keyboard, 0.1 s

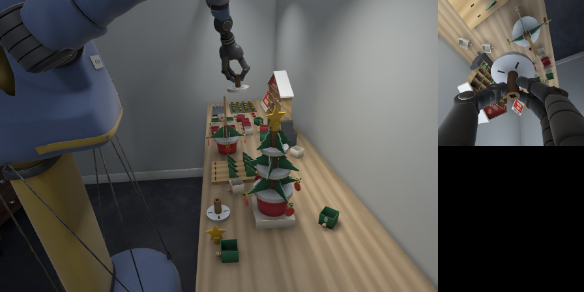R 78 213 1207, 23 89 40, -86 -1 50, 14, tips 0 -17 176, 15 19 178, -15 20 178. Base. Camera 611, -3 43 90, 100 6 0

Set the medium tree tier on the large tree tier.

> a5 f1 x14
